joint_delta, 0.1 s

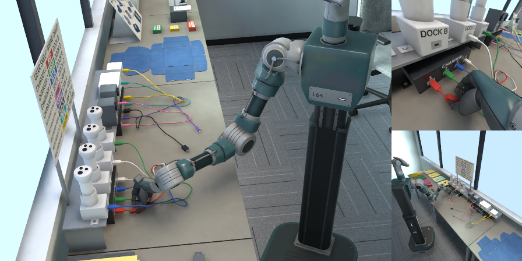R joints 12 17 20 79 -31 -84 113, 461 -545 19, 35 -26 -90, -59 -81 1, 10, tips 14 29 124, 15 65 126, 6 43 74, -10 40 66, -22 39 59. Torso joints 733. Base. Camera 1439 216 1168, -73 -38 -57, -43 90 -5

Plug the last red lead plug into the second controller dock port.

R500500500494500505503501t501500500i500500500m500500500r500500499l500500500 B500500500
